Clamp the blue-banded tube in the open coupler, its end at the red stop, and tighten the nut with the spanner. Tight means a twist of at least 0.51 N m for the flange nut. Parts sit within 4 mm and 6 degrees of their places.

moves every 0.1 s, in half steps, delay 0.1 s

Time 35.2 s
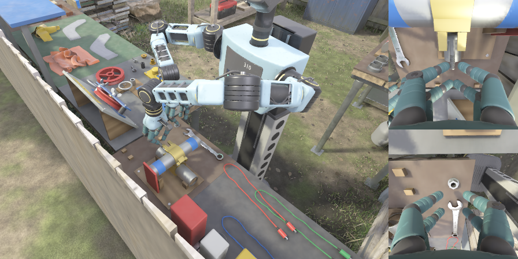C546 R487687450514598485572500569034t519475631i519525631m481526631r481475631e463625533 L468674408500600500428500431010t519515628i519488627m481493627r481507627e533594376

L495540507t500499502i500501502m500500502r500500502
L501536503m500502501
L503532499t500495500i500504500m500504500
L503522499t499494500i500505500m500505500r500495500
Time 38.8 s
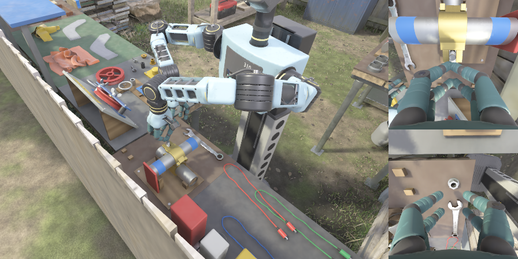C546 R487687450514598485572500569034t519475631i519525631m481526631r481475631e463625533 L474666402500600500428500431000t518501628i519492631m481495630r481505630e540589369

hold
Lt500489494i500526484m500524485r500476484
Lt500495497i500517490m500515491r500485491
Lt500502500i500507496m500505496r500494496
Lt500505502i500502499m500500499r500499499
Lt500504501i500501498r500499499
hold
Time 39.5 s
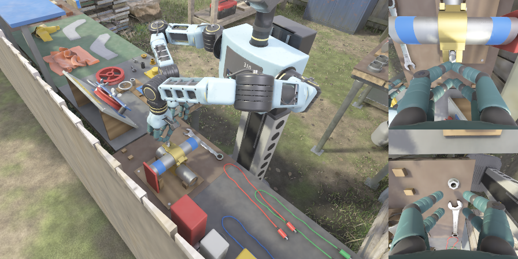C546 R487687450514598485572500569034t519475631i519525631m481526631r481475631e463625533 L474666402500600500428500431000t518504628i519492631m481493630r481506630e540589369

hold
R504510499 L501488503t500502501i500500501m500500501r500501501
R504522499500498500500 L498474506t500502502
R504532499 L501446503r500500501e507476511
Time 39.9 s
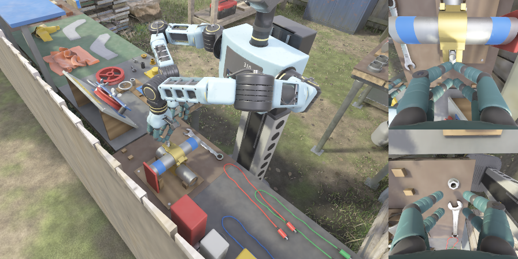C546 R487688450514598485572500569034t519475631i519525631m481526631r481475631e463625533 L474665402500600500428500431000t518507630i519491630m481492631r481507631e540589369

R504536501 L509424493t500510501i500491501m500490500r500511500
R504534501 L536426464t500521500i500480500m500479500r500522500
R504530501 L564444436t500530500i500469500m500468500r500532500
R504526499 L587464412t500527500i500472500m500471500r500529500
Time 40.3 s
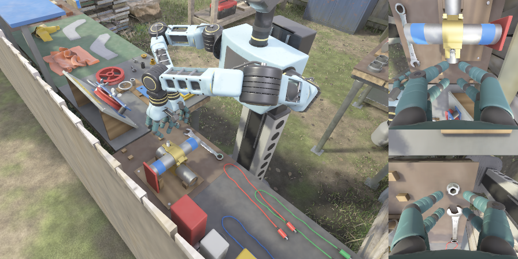C546 R487694450515598485572500570034t519475631i519525631m481526631r481475631e463627532 L476655400500600500428500431024t518521631i519481632m481481631r481520632e543584369

R503522499t500506500i500495500m500494500r500505500 L597476401
R503514499t500512500i500489500m500488500r500511500 L600482400
Rt500504500i500497500m500496500r500503500 L600484400r500504499
Rt500504498i500493498m500493498r500507498 L595486407m500499500r500501500
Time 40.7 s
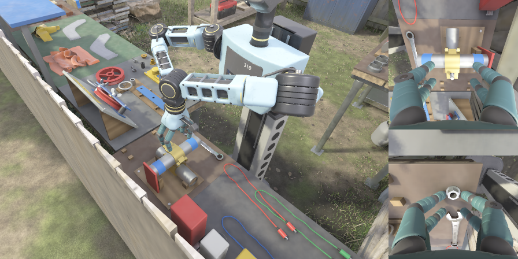C546 R487697450515598485572500570022t519482631i519520631m481520631r481480631e463629532 L491650384499600500428499431069t518543631i519458632m481457631r481543632e559580357

Rt500508497i500487496m500488496r500513496 L588488415e596506458
Rt500510497i500484495m500485495r500515495 L568492435e572506473
R502500501m500487496r500513496 L549494454
Rt500508497i500487495 L528496474
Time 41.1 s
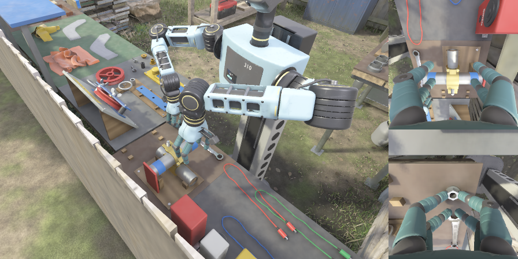C546 R487697450515598485572500570014t519485630i519515630m481508628r481492627e463629532 L504648371499600501428500431070t518543631i519457632m481457631r481543631e576581349

Rt500509497i500486495m500495498
Rr500505498
hold
Rt500509497i500485494m500495498
hold
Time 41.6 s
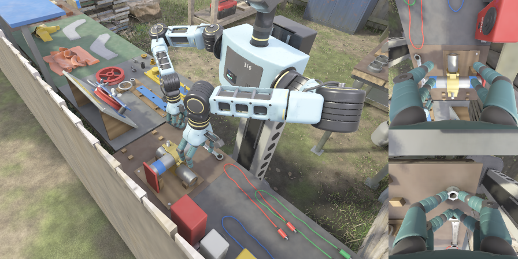C546 R487697450515598485572500570014t519485630i519515630m481506627r481494627e463629532 L506648369500600500428500431070t518543631i519457632m481457631r481543632e579582348

hold
hold
hold
L499498502
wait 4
R502488501
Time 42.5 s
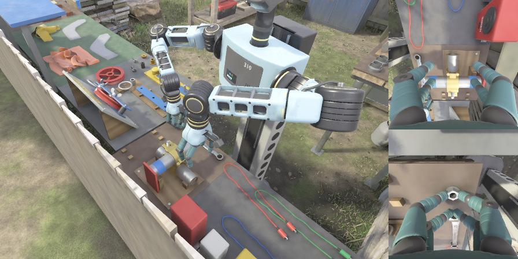C546 R487697450515598485572500570014t519485630i519515630m481506627r481494627e463629532 L506648369500600500428500431070t518543631i519457632m481457631r481543632e579582348

R502474501
R502446494
R501424485e490468486
R499406461
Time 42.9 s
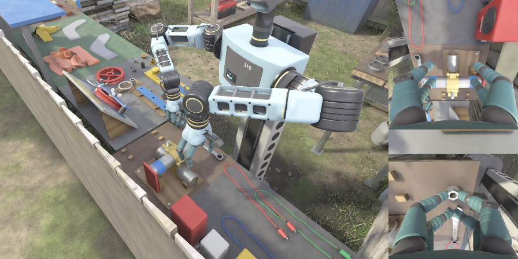C546 R487692450515598485572500570014t519485630i519515630m481506627r481494627e463628532 L506648369500600500428500431070t518543631i519457632m481457631r481543632e579582348

R499400438
R497400418
R497402408
R497406403
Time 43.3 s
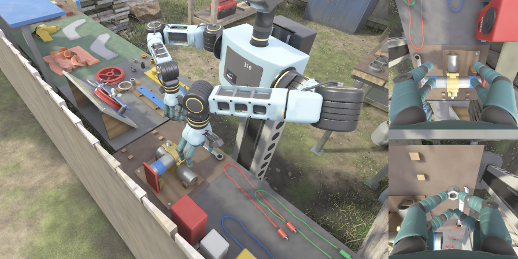C546 R486677440514598485572500570014t519485630i519515630m481506627r481494627e459622524 L506648369500600500428500431070t518543631i519457632m481457631r481543632e579582348

R496410399500498500500
R496420392500494500500
R496430386500492500500
R497444380497488501500e512470379
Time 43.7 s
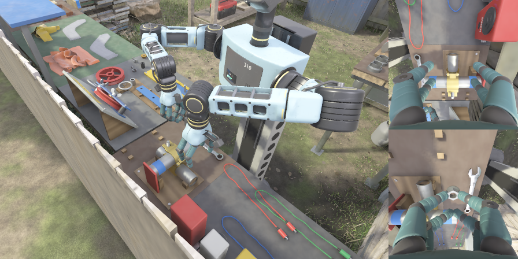C546 R485662423515598487570499571014t519485630i519515630m481506627r481494627e456617506 L506648369500600500428500431070t518543631i519457632m481457631r481543632e579582348

R496458375497484501500e521476376
R495472379497480501500e529480385
R495484390497480501500
R496492416497484501500
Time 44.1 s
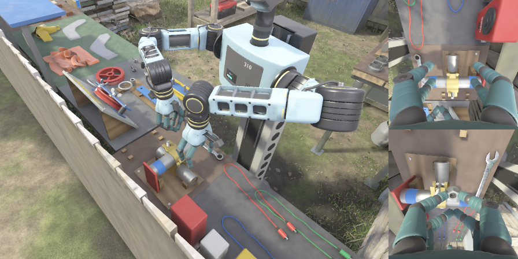C546 R484656403517598488564499577014t519485630i519515630m481506627r481494627e459613486 L506648369500600500428500431070t518543631i519457632m481457631r481543632e579581348

R498496442497490501500
R498500470497494501500
hold
hold
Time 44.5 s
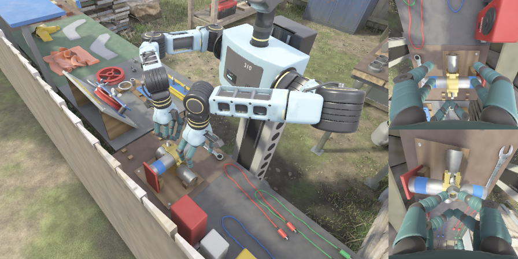C546 R484655393517598489559499581014t519485630i519515630m481506627r481494627e464612475 L506648368500600500428500431070t518543631i519457632m481457631r481543632e579582348

hold
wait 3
R499498504
hold
hold
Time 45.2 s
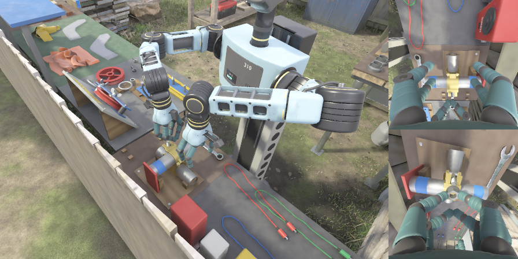C546 R484655393517598488558500581014t519485630i519515630m481506627r481494627e464612474 L506648369500600500428500431070t518543631i519457632m481457631r481543632e579582348

hold
hold
R501510504
R500520506
R500530506
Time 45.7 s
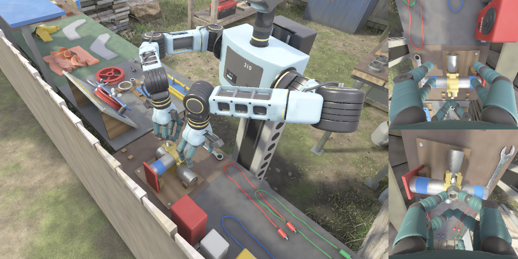C546 R484655393517598488558500581014t519485630i519515630m481506627r481494627e464612474 L506648369500600500428500431070t518543631i519457632m481457631r481543632e579582348

R501534504
R502532505
R503528503
R503524503
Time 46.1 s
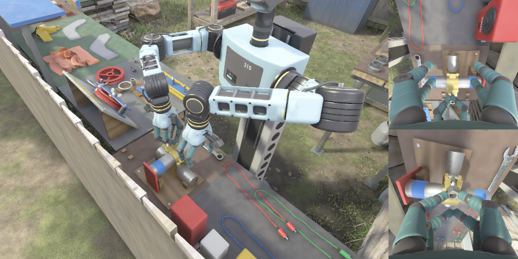C546 R484661393517598488559500581014t519485630i519515630m481506627r481494627e463615475 L506648369500600500428500431070t518543631i519457632m481457631r481543632e579582348

R501520503
hold
R501506503
hold
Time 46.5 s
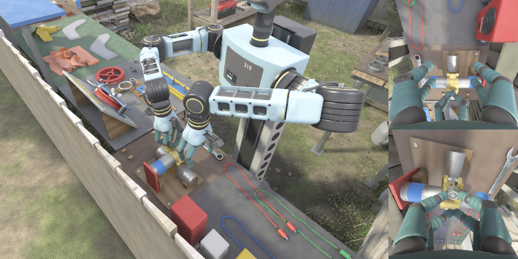C546 R484664393517598488558500581014t519485630i519515630m481506627r481494627e463617475 L506648369500600500428500431070t518543631i519457632m481457631r481543632e579582348

L501500503
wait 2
R496502499500548500500e497490509
R491502495500596500500
R485502495500634500500
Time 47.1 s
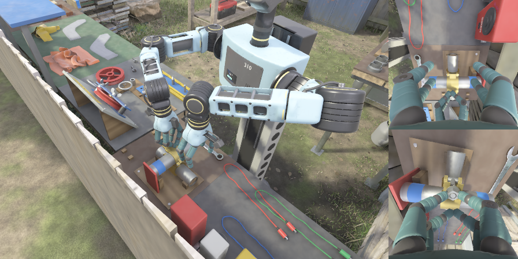C546 R484664393516598488562500578014t519485630i519515630m481506627r481494627e463616476 L506648368500600500428500431070t518543631i519457632m481457631r481543632e579582348

R482502496498648499500
R479502499498652499500
R480502503498654499500e503478497
R480502508498654499500
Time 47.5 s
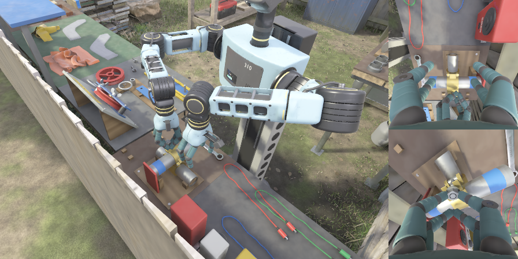C546 R481664392503598480599500513014t518485630i519515630m481506627r481494627e462614477 L506648368500600500428500431070t518543631i519457632m481457631r481543632e579582348

R481502512499654502500
R484502515499656502500
R487502519499656502500
R490502522499656502500e518490468
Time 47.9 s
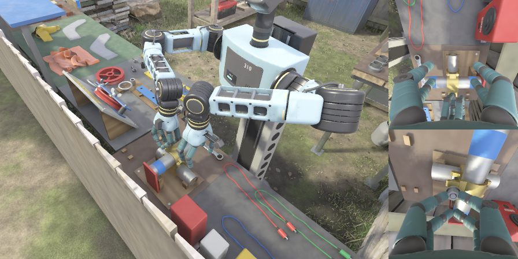C546 R477664393487598485575500434014t518485630i519515630m481506627r481494627e464611475 L506648368500600500428500431070t518543631i519457632m481457631r481543632e579582348

R494502523499654502500e519494466
R498502525499654502500e518498468
R502502524499654502500e518504468
R506502524499656502500e517506470
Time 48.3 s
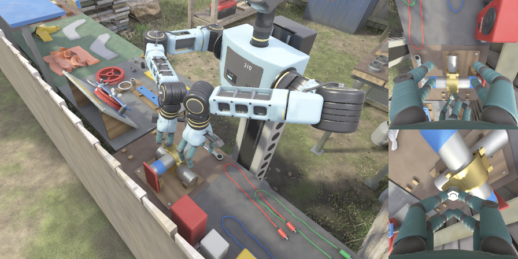C546 R476664396480598500498500400014t518485630i519515630m481506627r481494627e466610470 L506648368500600500428500431070t518543631i519457632m481457631r481543632e579582348

R512502521499656502500e516508474
R515502518499656502500e513506481
R518502515500654500500
R519502511500654500500
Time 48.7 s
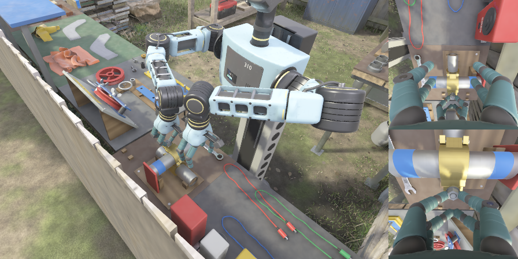C546 R477665399487598515423499436014t518485630i519515630m481506627r481494627e469610466 L506648369500600500428500431070t518543631i519457632m481457631r481543632e579582348

R521502507500654500500
R521502501502656501500e497514501
R520502499502656501500e494508506
R517502493500656500500
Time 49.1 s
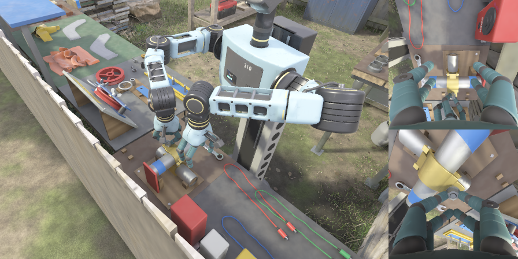C546 R481665400503598520401500517014t519485630i519515630m481506627r481494627e469612465 L506648369500600500428500431070t518543631i519457632m481457631r481543632e579582348

R516502491500646500500t500507498i500489496m500496499r500504499
R511502493501606498500t500502500i500496499m500499500r500501500
R505502498501562498500t500499500i500501500m500501500r500499500
Rt500497500i500503500m500503500r500497500
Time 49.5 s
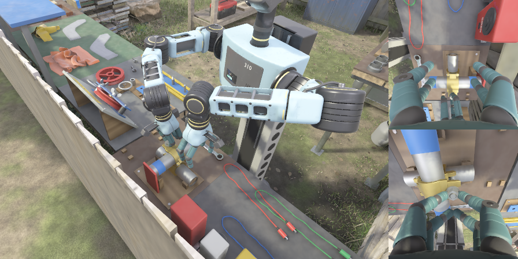C546 R484665398516598512443500582014t518485630i519515630m481507628r481493628e467614468 L506648369500600500428500431070t518543631i519457632m481457631r481543632e579582348

Rt500496500i500504500m500504500r500496500
Ri500504500
Rt500497500
Ri500501500
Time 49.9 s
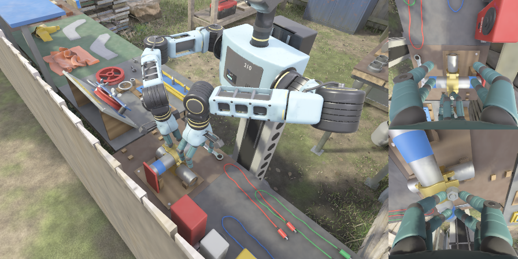C546 R484665398518598510452500588022t518481630i519519630m481510628r481490628e466614469 L506648368500600500428500431070t518543631i519457632m481457631r481543632e579582348

R501498504500492500500m500501500r500499500
R497496508500454500500t500501500m500505501r500496501
R492494510500410500500t500500501i500501500m500507502r500493502e513492481
R489494513500374500500m500508502r500492502e516490474
